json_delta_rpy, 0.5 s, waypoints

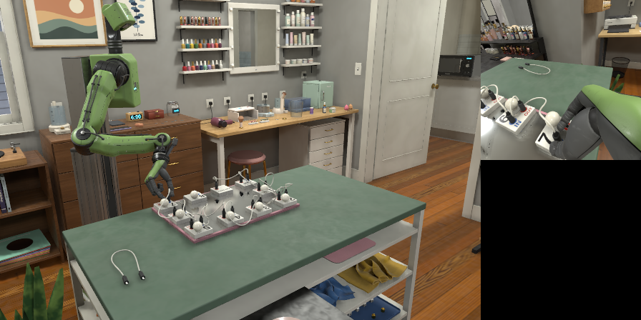R 367 -535 895, 51 -35 -78, -66 -75 -9, 10, tips 15 29 124, 15 64 126, 7 44 74, -10 40 66. Base. Camera 688 -1806 1415, -4 96 -29, 100 4 -2

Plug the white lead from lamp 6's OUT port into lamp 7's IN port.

{"arm": {"position": {"x": 1.6, "y": 0.6, "z": 0.4}, "rotation": {"roll": 0.1, "pitch": 0.0, "yaw": 0.4}, "grip": 0.01, "thumb": {"thumb_x": 0.0, "thumb_y": 5.1, "thumb_z": -0.5}, "index": {"index_x": 1.0, "index_y": -8.0, "index_z": -1.1}, "middle": {"middle_x": -0.1, "middle_y": -0.1, "middle_z": -0.2}, "ring": {"ring_x": 0.0, "ring_y": 0.0, "ring_z": 0.2}}}
